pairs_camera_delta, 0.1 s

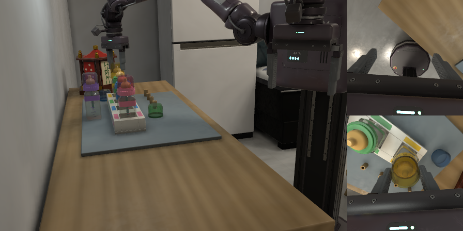R -229 -198 1354, 3 95 30, -81 -15 57, 54. L 258 -62 682, 4 95 30, -77 -16 61, 110. Base. Camera 384, -3 -95 -30

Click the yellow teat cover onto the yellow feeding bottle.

R: position x=+0 y=+0 z=+0 rotation rx=+0.0 ry=+0.0 rz=-0.1 grip=+18 | L: position x=+0 y=+0 z=+0 rotation rx=+0.1 ry=+0.0 rz=+0.0 | base forward=+0 left=+0 turn_left=+0.0
